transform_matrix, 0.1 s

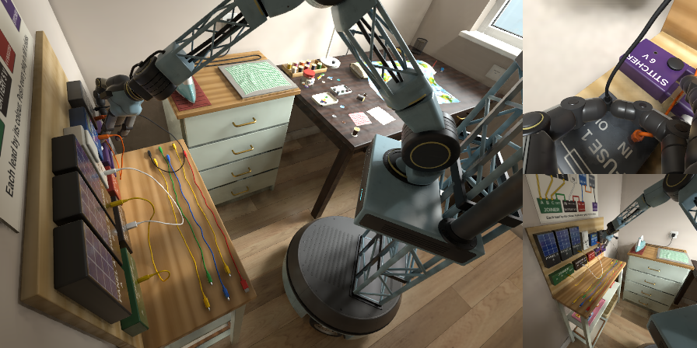R 1012 241 1004, 82 8 -57, -53 47 -70, 4, tips 0 -16 159, 30 94 176, 0 10 162, -30 95 177. Base. Camera 335 703 1519, 18 -64 -75, -92 -37 10
matrix: -0.213 -0.531 0.820 1.012 -0.878 0.473 0.079 0.241 -0.430 -0.703 -0.567 1.004; gripper: 0.004; thumb: 0.000 -0.016 0.159; index: 0.030 0.094 0.176; middle: 0.000 0.010 0.162; ring: -0.030 0.095 0.177
base: 0.000 0.000 0.000

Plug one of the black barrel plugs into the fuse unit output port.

matrix: -0.213 -0.531 0.820 1.013 -0.876 0.475 0.079 0.243 -0.432 -0.702 -0.566 1.004; gripper: 0.000; thumb: 0.000 -0.002 0.150; index: 0.030 0.095 0.176; middle: 0.000 -0.014 0.146; ring: -0.030 0.096 0.176
base: 0.000 0.000 0.001
